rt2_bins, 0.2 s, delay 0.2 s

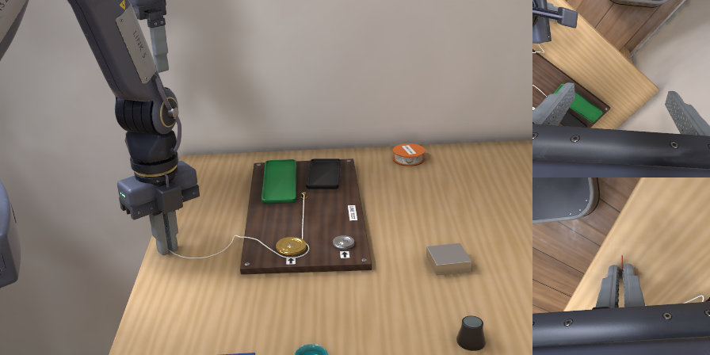R 352 -256 12, 0 0 -100, 100 -1 0, 6. L 438 -82 258, 0 0 -100, 0 100 0, 110. Camera -21 -1119 568, 49 75 -44, 82 -57 -7

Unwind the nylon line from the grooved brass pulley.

0 128 128 128 128 128 128 254 128 128 128 128 128 128 0
